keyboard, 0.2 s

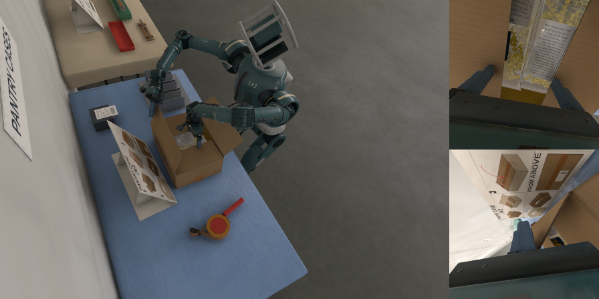R -256 1000 907, -8 47 -88, 25 86 44, 0. L -40 1088 849, 1 100 0, -45 0 89, 110. Base. Camera 1240, 9 81 58, 99 -11 0

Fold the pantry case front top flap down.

R> d27 f7 w13
